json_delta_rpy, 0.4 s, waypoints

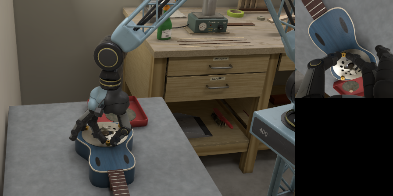R 611 -245 85, 1 0 -100, 72 -69 1, 11, tips 0 -19 175, 30 100 173, 0 15 177, -30 100 173. Camera 1017 730 780, -42 -78 -46, -89 45 7

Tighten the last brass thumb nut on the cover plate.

{"arm": {"position": {"x": 0.1, "y": -0.1, "z": 1.1}, "rotation": {"roll": 0.0, "pitch": 0.0, "yaw": 0.2}, "thumb": {"thumb_x": 0.0, "thumb_y": -1.0, "thumb_z": 0.0}, "middle": {"middle_x": 0.0, "middle_y": 1.0, "middle_z": 0.0}, "ring": {"ring_x": 0.0, "ring_y": 0.1, "ring_z": -0.1}}}
